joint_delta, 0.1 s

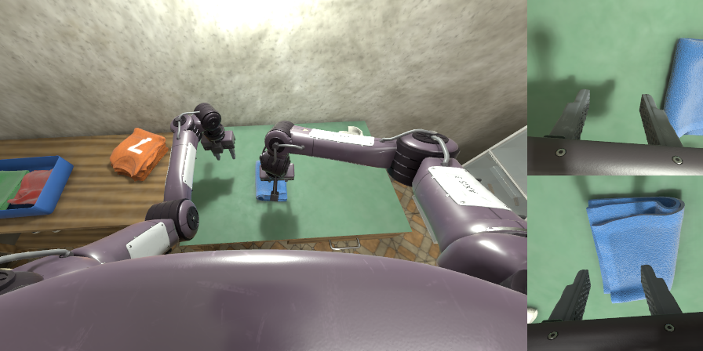R joints 66 19 -93 87 -76 -39 156, 479 -54 129, 27 -10 -96, 2 99 -10, 52. L joints 33 -5 11 60 -60 -95 -126, 580 150 133, -1 -11 -99, 0 -99 11, 52. Torso joints 844. Base. Head 0 60. Camera 124 0 778, 50 0 -87, 0 -100 0

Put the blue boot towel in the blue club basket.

R497475496481492495506500 L493500483502507529509500 B500500500 E500500
